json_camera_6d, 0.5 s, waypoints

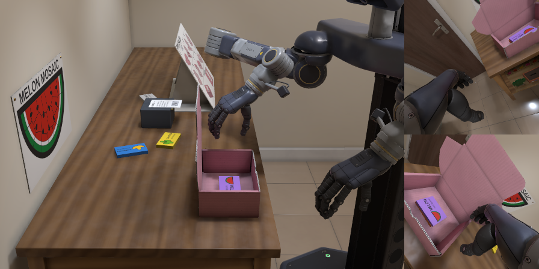R 80 -6 1315, -13 86 50, -93 6 -36, 69, tips 15 5 125, 21 89 126, 4 89 125, -12 89 122, -27 90 109. L 296 151 966, -3 91 42, 99 -3 12, 76, tips 15 -2 124, 21 -92 126, 4 -93 126, -12 -93 122, -28 -94 107. Base. Camera 1464, -1 -91 -42
{"right": {"position": [0.080, -0.006, 1.315], "rotation": [0.341, 0.513, -0.788, -0.930, 0.064, -0.361], "gripper": 0.069, "thumb": [0.015, 0.005, 0.125], "index": [0.021, 0.089, 0.126], "middle": [0.004, 0.089, 0.125], "ring": [-0.012, 0.089, 0.122], "little": [-0.027, 0.090, 0.109]}, "left": {"position": [0.296, 0.151, 0.966], "rotation": [-0.123, -0.419, 0.899, 0.992, -0.027, 0.123], "gripper": 0.076, "thumb": [0.015, -0.002, 0.124], "index": [0.021, -0.092, 0.126], "middle": [0.004, -0.093, 0.126], "ring": [-0.012, -0.093, 0.122], "little": [-0.028, -0.094, 0.107]}, "base": [0.000, 0.000, 0.000]}

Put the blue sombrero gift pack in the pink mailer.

{"right": {"position": [0.066, -0.049, 1.418], "rotation": [0.681, 0.506, -0.530, -0.686, 0.187, -0.703], "gripper": 0.072, "thumb": [0.015, 0.004, 0.125], "index": [0.021, 0.089, 0.126], "middle": [0.004, 0.090, 0.125], "ring": [-0.012, 0.091, 0.122], "little": [-0.028, 0.092, 0.108]}, "left": {"position": [0.295, 0.151, 0.966], "rotation": [-0.123, -0.420, 0.899, 0.992, -0.028, 0.123], "gripper": 0.076, "thumb": [0.015, -0.002, 0.124], "index": [0.021, -0.092, 0.125], "middle": [0.004, -0.093, 0.126], "ring": [-0.012, -0.093, 0.122], "little": [-0.028, -0.095, 0.108]}, "base": [0.000, 0.000, 0.000]}
